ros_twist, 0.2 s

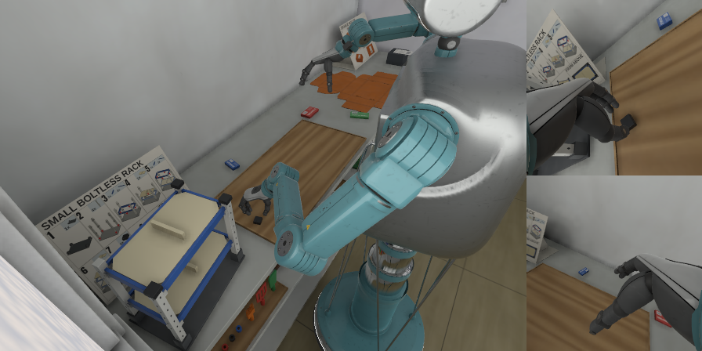R 411 -301 354, 8 39 -92, 99 -15 2, 96, tips 15 -12 123, 21 106 124, 4 106 125. L 452 112 60, 0 0 -100, -98 -21 0, 40, tips 15 -19 124, 21 -75 125, 4 -75 125. Base. Camera 53 701 835, 40 -65 -65, -88 -48 -6

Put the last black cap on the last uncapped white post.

right_twist: {linear: {x: 0.000, y: 0.000, z: 0.000}, angular: {x: 0.00, y: 0.00, z: 0.00}}
right_gripper: {position: 0.096}
right_thumb: {thumb_x: 0.000, thumb_y: 0.000, thumb_z: 0.000}
right_index: {index_x: 0.000, index_y: 0.000, index_z: 0.000}
right_middle: {middle_x: 0.000, middle_y: 0.000, middle_z: 0.000}
left_twist: {linear: {x: 0.001, y: 0.001, z: -0.084}, angular: {x: 0.00, y: 0.00, z: 0.00}}
left_gripper: {position: 0.040}
left_thumb: {thumb_x: 0.000, thumb_y: 0.000, thumb_z: 0.000}
left_index: {index_x: 0.000, index_y: 0.000, index_z: 0.000}
left_middle: {middle_x: 0.000, middle_y: 0.000, middle_z: 0.000}
cmd_vel: {linear: {x: 0.000, y: 0.000}, angular: {z: 0.00}}
